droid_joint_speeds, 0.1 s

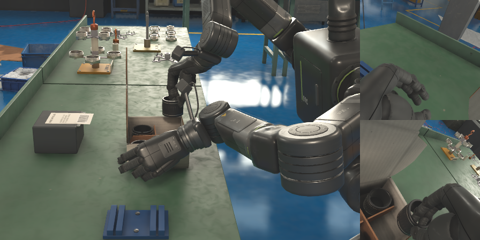R joints 139 9 -114 112 -80 99 -32, 432 -79 129, 6 -8 -99, 52 -85 10, 2, tips 15 39 124, 24 55 125, 6 56 125, -10 42 56, -22 42 51. L joints 100 50 -103 126 21 -74 157, 561 144 66, 57 -54 -62, -69 -73 0, 13, tips 15 -33 124, 24 -61 125, 6 -61 126, -9 -41 66, -21 -39 59. Torso joints 182. Base. Camera 552 1104 548, -10 -92 -37, -100 9 3

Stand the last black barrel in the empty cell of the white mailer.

[-0.06, -0.17, -0.04, -0.17, -0.03, 0.06, 0.03, 1.00, 0.000, 0.000, 0.000, 0.000, 0.000, 0.000, 0.000, 0.000, 0.000, 0.000, 0.000, 0.000, 0.000, 0.000, 0.000, 0.00, 0.00, 0.00, 0.00, 0.00, -0.01, 0.00, 0.87, 0.000, 0.000, 0.000, 0.000, 0.000, 0.000, 0.000, 0.000, 0.000, 0.000, 0.000, 0.000, 0.000, 0.000, 0.000, 0.000, 0.000, 0.000, 0.00]
